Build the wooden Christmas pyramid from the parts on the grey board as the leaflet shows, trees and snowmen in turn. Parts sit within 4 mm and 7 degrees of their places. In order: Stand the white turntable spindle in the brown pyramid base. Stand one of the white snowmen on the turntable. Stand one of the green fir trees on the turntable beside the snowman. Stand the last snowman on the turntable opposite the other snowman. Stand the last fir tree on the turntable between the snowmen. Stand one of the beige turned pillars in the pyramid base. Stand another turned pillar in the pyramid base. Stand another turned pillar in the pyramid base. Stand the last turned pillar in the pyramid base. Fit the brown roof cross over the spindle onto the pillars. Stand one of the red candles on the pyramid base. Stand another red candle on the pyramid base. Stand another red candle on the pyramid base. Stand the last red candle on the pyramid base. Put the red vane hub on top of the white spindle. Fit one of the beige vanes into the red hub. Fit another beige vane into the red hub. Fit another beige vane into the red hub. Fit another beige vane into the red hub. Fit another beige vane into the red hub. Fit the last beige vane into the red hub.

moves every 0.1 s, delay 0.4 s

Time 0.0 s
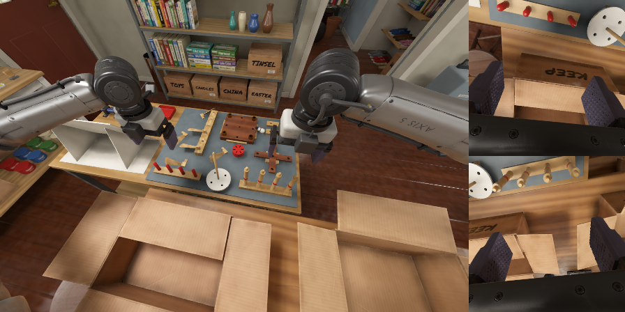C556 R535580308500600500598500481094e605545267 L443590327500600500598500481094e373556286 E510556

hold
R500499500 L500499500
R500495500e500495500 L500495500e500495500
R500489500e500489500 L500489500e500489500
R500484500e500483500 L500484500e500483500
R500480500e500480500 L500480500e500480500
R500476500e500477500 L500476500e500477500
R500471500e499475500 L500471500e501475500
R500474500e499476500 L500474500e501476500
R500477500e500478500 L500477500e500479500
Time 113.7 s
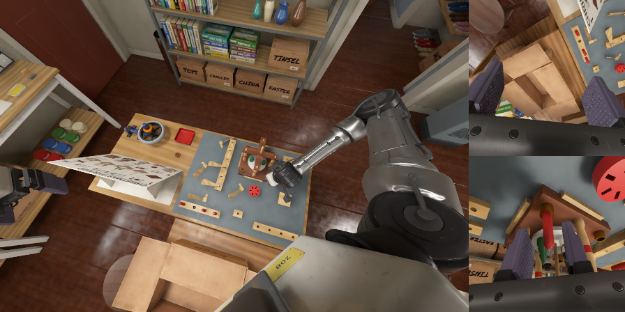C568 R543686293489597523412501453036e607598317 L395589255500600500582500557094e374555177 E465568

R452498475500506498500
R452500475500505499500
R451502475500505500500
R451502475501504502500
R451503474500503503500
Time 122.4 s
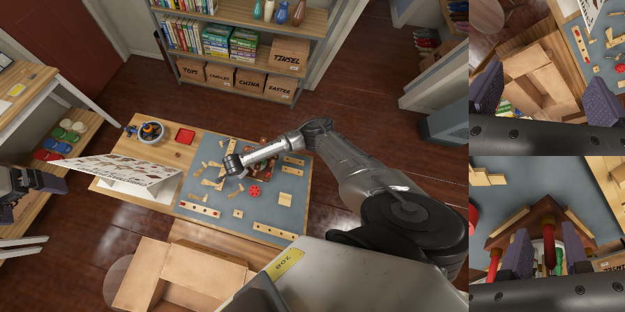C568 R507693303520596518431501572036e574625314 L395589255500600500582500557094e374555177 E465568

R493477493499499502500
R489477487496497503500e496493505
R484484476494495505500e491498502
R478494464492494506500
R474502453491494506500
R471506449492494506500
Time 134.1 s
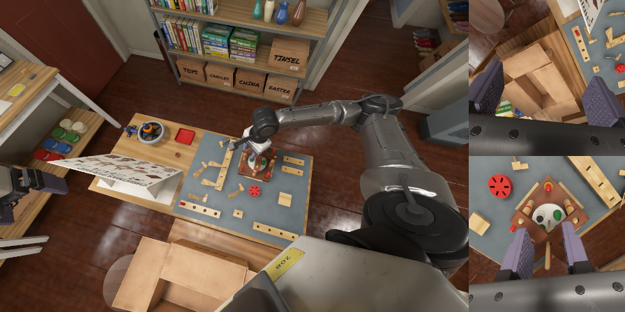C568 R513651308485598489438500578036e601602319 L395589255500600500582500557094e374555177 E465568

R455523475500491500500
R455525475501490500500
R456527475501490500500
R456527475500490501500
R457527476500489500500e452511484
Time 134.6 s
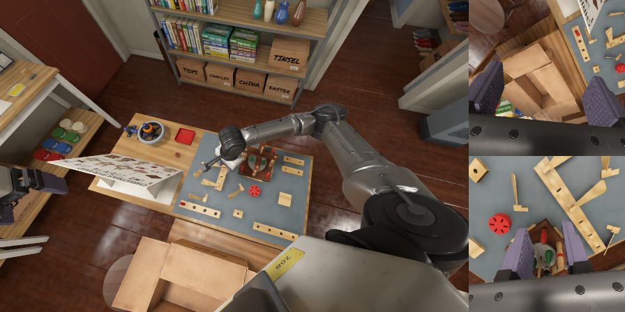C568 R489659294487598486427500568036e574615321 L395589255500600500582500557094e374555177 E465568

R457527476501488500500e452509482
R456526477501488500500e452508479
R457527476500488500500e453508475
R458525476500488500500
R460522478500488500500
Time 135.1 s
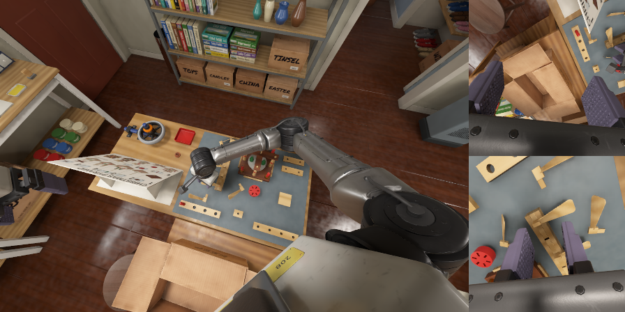C568 R466672282490598485415500553036e548624314 L395589255500600500582500557094e374555177 E465568

R467517482500490500500
R477512487500493500500
R488507494
hold
R500500501
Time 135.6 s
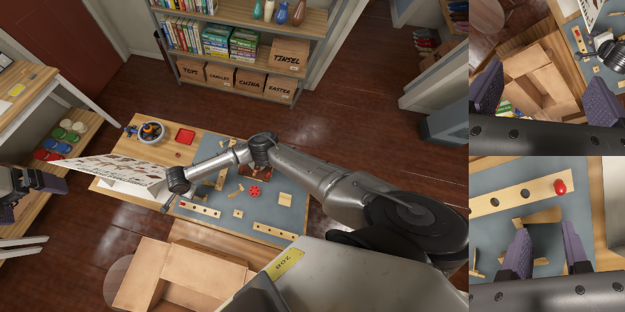C568 R444686270494598483406500534036e524628301 L395589255500600500582500557094e374555177 E465568

hold
R500501500
R500507499
R500513497
R499517495
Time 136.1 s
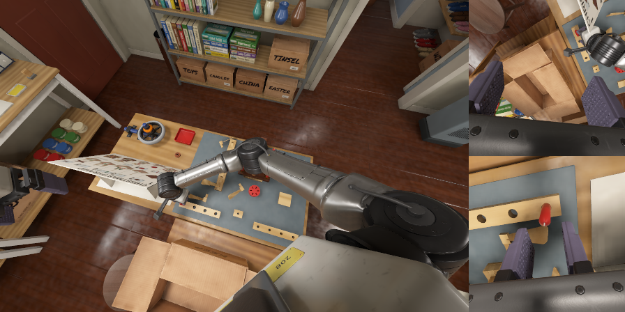C568 R437689267495598483404500528036e517628296 L395589255500600500582500557094e374555177 E465568

R499519496
R499517497
R499514498
R500509498
hold
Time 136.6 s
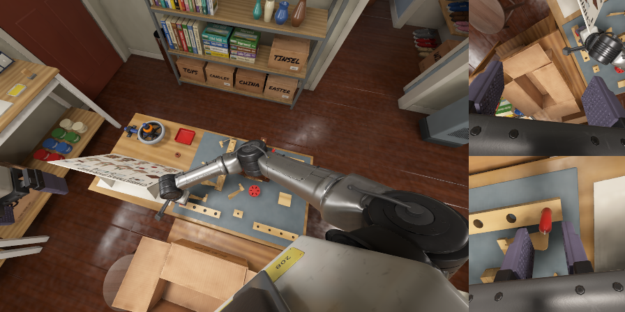C568 R437693266495598483404500528036e516629294 L395589255500600500582500557094e374555177 E465568

R500500500
hold
hold
hold
R500500500500500500464
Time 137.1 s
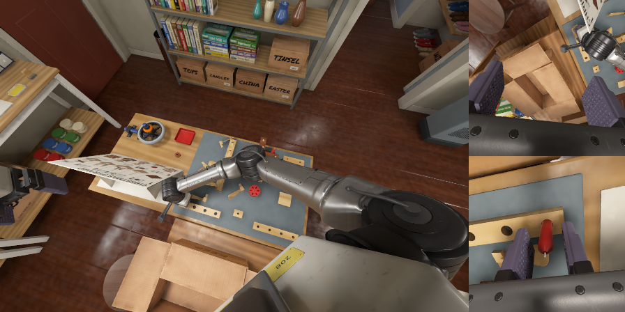C568 R437700264495598483404500528036e515632291 L395589255500600500582500557094e374555177 E465568

hold
hold
hold
hold
hold
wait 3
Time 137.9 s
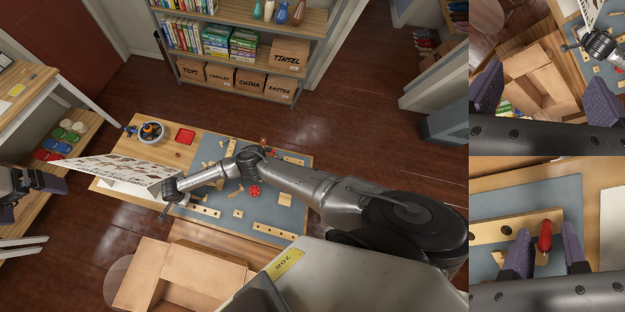C568 R437699264495598483404500528029e515632291 L395589255500600500582500557094e374555177 E465568

hold
R500495500
R500485500
R501477502500499500500
R505474506500497500500
R513476514500495499500
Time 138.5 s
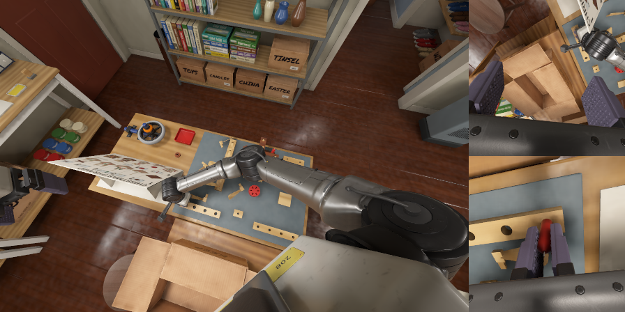C568 R437699264495598483404500528013e515632291 L395589255500600500582500557094e374555177 E465568

R523480525499492499500
R532485534499490498500
R538489539499490498500e534487532
R540491540499490498500
R540493541499490499500
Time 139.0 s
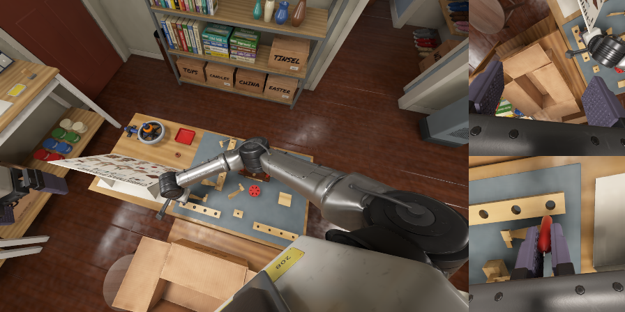C568 R440688268496599483403500523013e518628297 L395589255500600500582500557094e374555177 E465568

R540495541499490499500
R540496542499490499500
R541496542499489499500
R541497542499489499500
R541499541499489500500
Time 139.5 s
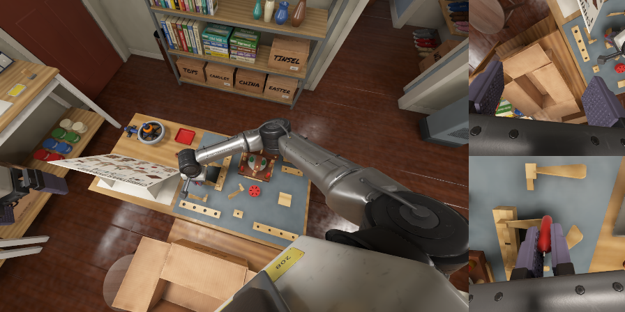C568 R460683288502598481400503505013e536622312 L395589255500600500582500557094e374555177 E465568

R540500541500488500500
R541502541500488500500
R541503541500488501500e533486508
R542504541500487501500e532487506
R542505539501487502500e531488504
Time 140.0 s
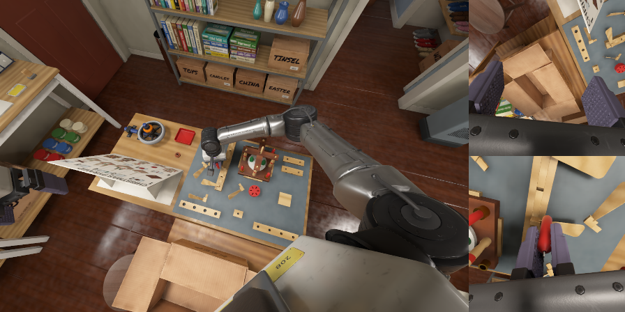C568 R481681309506598480401503486013e555616320 L395589255500600500582500557094e374555177 E465568

R542507535501488502500e530490502
R541509530501489501500
R535508524501490501500
R528507516501493501500
R519505509501496501500
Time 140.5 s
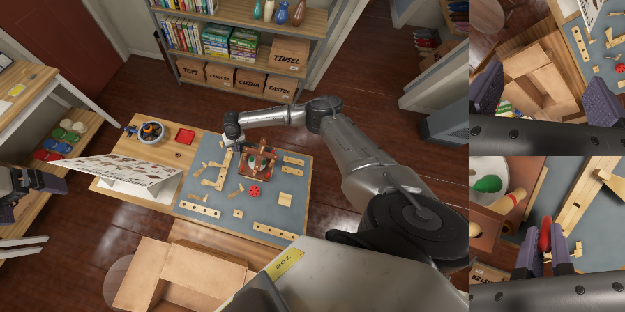C568 R503683330508598483407501464013e572609324 L395589255500600500582500557094e374555177 E465568

R509503504500498500500
hold
hold
hold
R500503499
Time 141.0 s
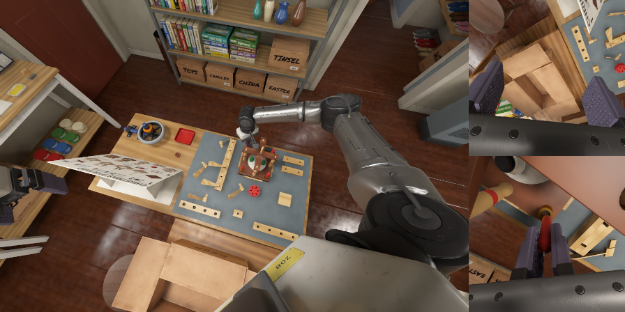C568 R517687339508599485412500452013e584607323 L395589255500600500582500557094e374555177 E465568

R500506499
R500507499
R500505500
R500505500
R500506500
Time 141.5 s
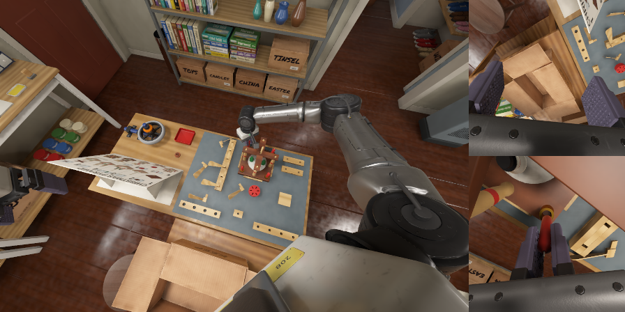C568 R517687339509598485412500452013e584607323 L395589255500600500582500557094e374555177 E465568

R500509500
R500513500
R501518499
R502522497
R503521494
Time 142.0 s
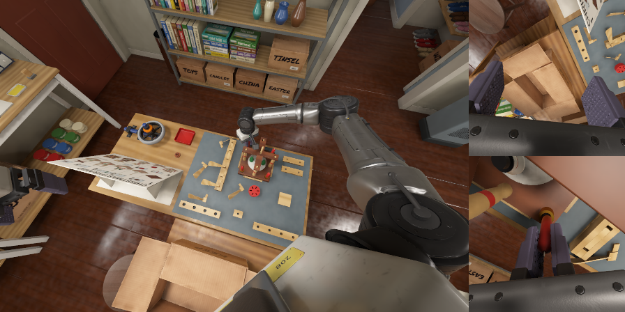C568 R517689339509598484412500452013e583608323 L395589255500600500582500557094e374555177 E465568

hold
R503509495
R503506496
R503505496
hold
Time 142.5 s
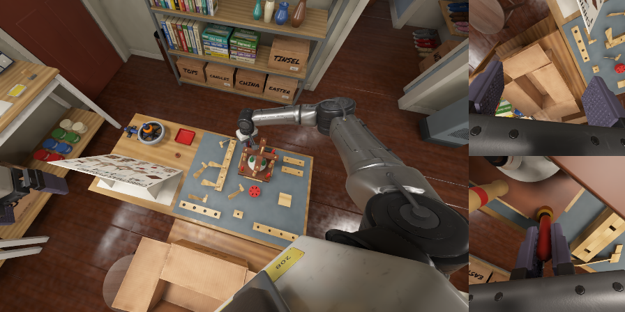C568 R517692340509598485412500452013e582610322 L395589255500600500582500557094e374555177 E465568

hold
R503508496
R503511495
R503513495499500500500
R503515495499500500500
R503516494
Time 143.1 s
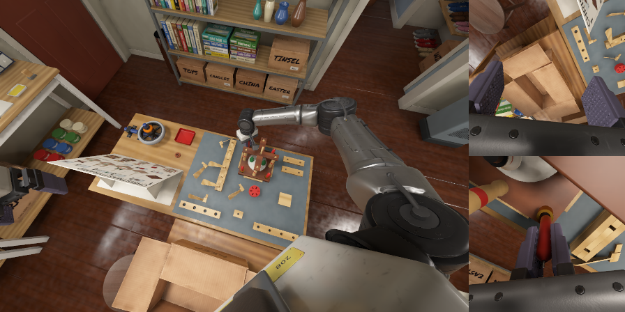C568 R517692340508599486412500452013e582609322 L395589255500600500582500557094e374555177 E465568

R503515494
R503509494
R503504495
R503503495
R502502496
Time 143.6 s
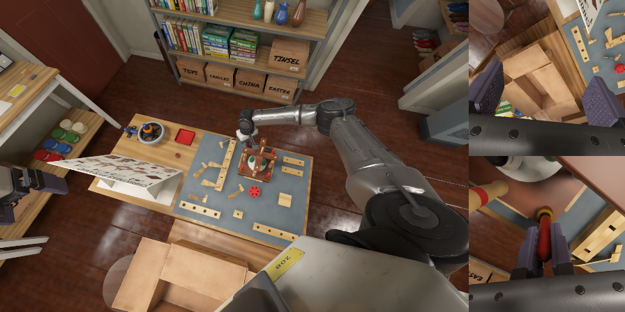C568 R517692340508598484412499452013e582610322 L395589255500600500582500557094e374555177 E465568

hold
hold
R500501499
hold
R500502500
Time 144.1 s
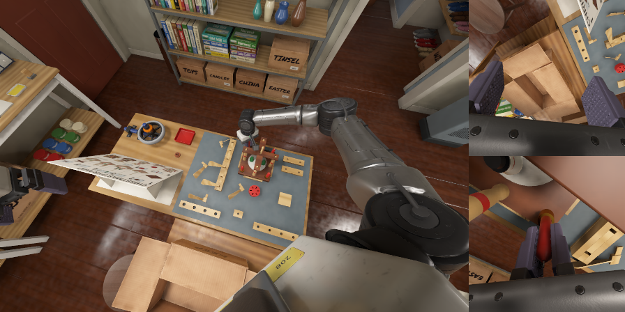C568 R517692339508598485412500452013e583610322 L395589255500600500582500557094e374555177 E465568

hold
R499503500
R499503500
R500504500
R500503499
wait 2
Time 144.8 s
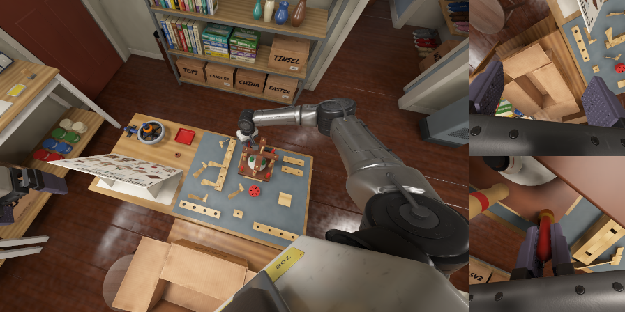C568 R517693339508598484412500452013e582610322 L395589255500600500582500557094e374555177 E465568

R500505499
R500507500
R500509499
R500510499
R500511499
R500509499
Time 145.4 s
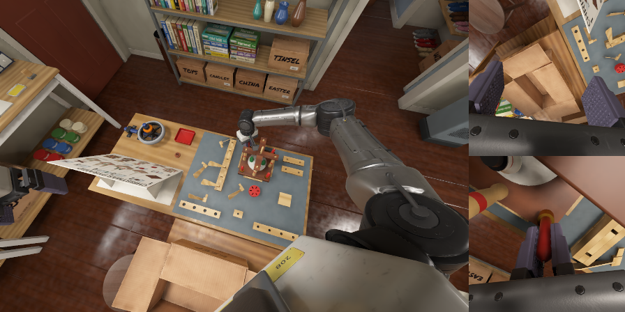C568 R517694339508598484412500452013e582610322 L395589255500600500582500557094e374555177 E465568

hold
hold
R500505499
R499502500
R499501500
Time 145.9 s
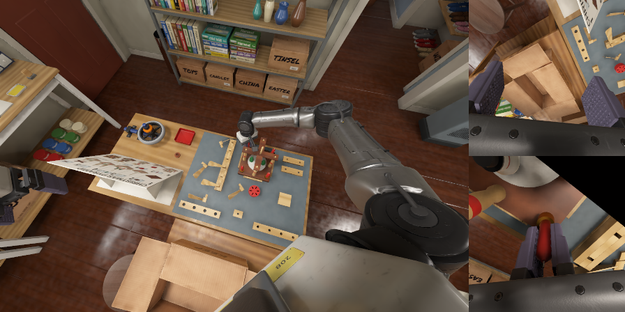C568 R517696339508598484412500452013e581612321 L395589255500600500582500557094e374555177 E465568

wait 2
R499501500500500501540
R499501500500500501540
R499501500500500500540
R499501500500499500540
R500500500500500500540
R501499500500500500540
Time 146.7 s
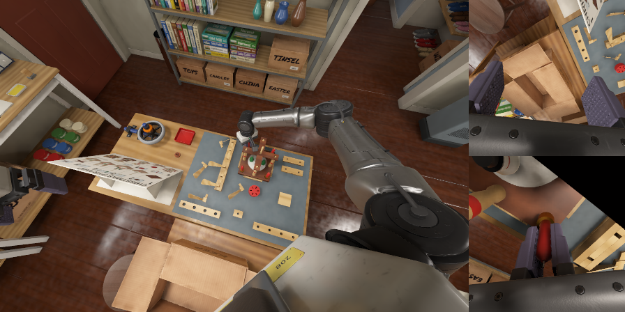C568 R517696339508598484412499452013e581612321 L395589255500600500582500557094e374555177 E465568

R500500500500500500536
hold
hold
hold
hold
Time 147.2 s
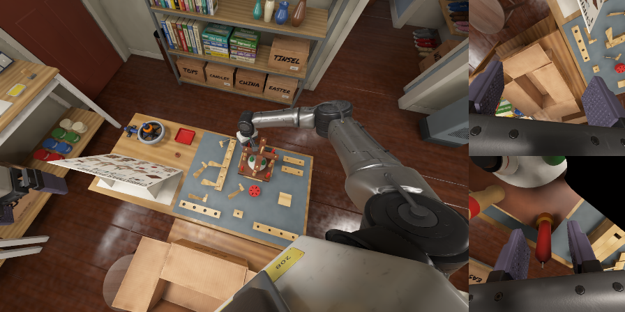C568 R517696339508598484412499452052e581612321 L395589255500600500582500557094e374555177 E465568

hold
R500494501
R499483503
R497471503500499500500e504484507
R494463501501498499500
R490460493501496497500
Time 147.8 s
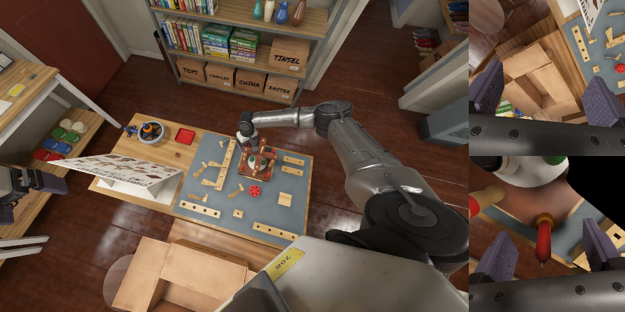C568 R517696339508598484412499452079e581612321 L395589255500600500582500557094e374555177 E465568

R485461483502494496500
R481464472502492495500
R479469464502491495500
R479476457501491495500
R481483452500491495500
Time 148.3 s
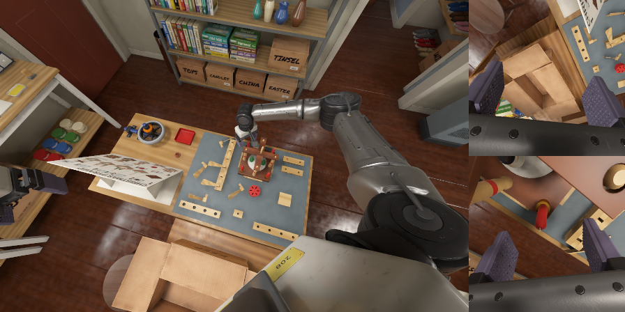C568 R515681339510598485414501449079e582605324 L395589255500600500582500557094e374555177 E465568

R486492449499491495500
R491499448499491496500e479507499
R497508448498491498500e484510497
R503515449497491499500
R510523451496491500500
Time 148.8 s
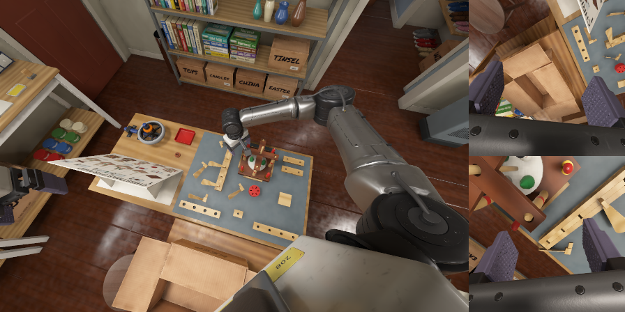C568 R505667320520597491423510437079e575602327 L395589255500600500582500557094e374555177 E465568

R516528455496492501500
R522532461496493502500
R527535466496493503500
R531536474496494503500
R534535481496495502500
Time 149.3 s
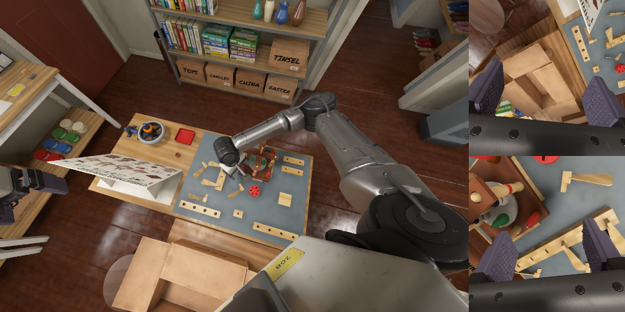C568 R504672294525596491435510425079e567609325 L395589255500600500582500557094e374555177 E465568

R532530490497496502500
R526522496
R517514500499499501500
R508506501
hold
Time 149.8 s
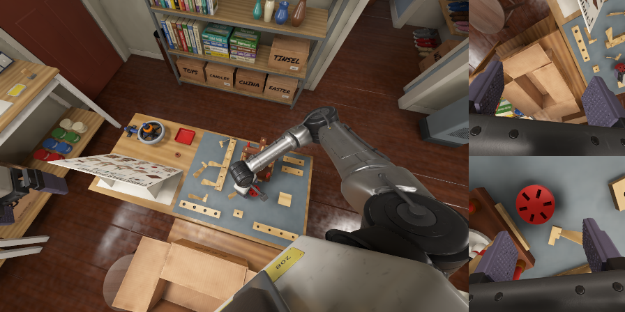C568 R518689278523597487444502417079e576618319 L395589255500600500582500557094e374555177 E465568

hold
hold
R499506500
R499513500
R500518499
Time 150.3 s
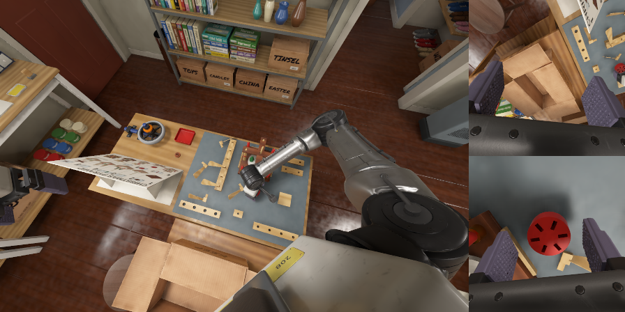C568 R526696277521597486446500416079e583619317 L395589255500600500582500557094e374555177 E465568

R500519500
R500517500
R500514500
R500508500
R500503500
hold
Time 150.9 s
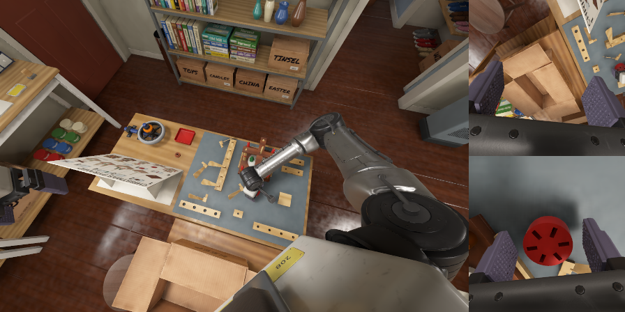C568 R525702277522597486446500416079e582622315 L395589255500600500582500557094e374555177 E465568

hold
R500500500500500500460
R500500500500500500460
R500500500500500500460
R500500500500500500460
